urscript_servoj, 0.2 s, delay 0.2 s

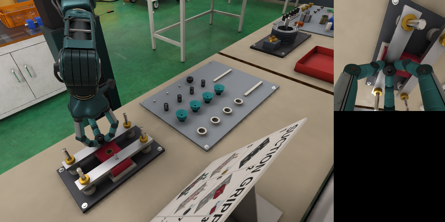R joints 33 41 39 -14 -113 -19, 447 -272 921, 6 -6 -100, 96 -25 7, 23, tips 0 -19 152, 17 10 152, -17 10 152. Torso joints 835. Base. Camera 869 -424 1350, -53 53 -66, 74 67 -6
servoj([0.5808, 0.7189, 0.6786, -0.2381, -1.9772, -0.3372])
rq_move(216)
set_thumb([0.000, -0.019, 0.152])
set_index([0.017, 0.010, 0.152])
set_middle([-0.017, 0.010, 0.152])
set_torso([0.835])
set_base([0.000, 0.000, 0.0000])

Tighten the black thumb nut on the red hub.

servoj([0.7061, 0.6874, 0.7460, 0.3116, -1.9735, 0.4773])
rq_move(241)
set_thumb([0.000, -0.012, 0.149])
set_index([0.008, 0.005, 0.147])
set_middle([-0.008, 0.004, 0.147])
set_base([0.000, 0.000, 0.0001])
